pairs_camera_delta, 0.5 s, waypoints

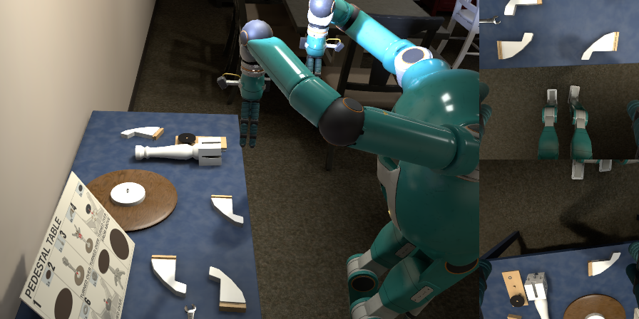R 216 -247 1536, -7 82 57, -3 57 -82, 126, tips 0 -75 146, 12 74 147, -12 74 147. L 22 -85 1248, -7 82 57, 3 -57 82, 126, tips 0 75 145, 12 -74 147, -12 -74 147. Base. Camera 1059, 7 -82 -56

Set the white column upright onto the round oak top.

R: position x=-4 y=+0 z=+2 rotation rx=-0.1 ry=+0.1 rz=-0.1 | L: position x=-4 y=+0 z=+1 rotation rx=-0.1 ry=+0.1 rz=-0.1 | base forward=+92 left=-30 turn_left=-2.7
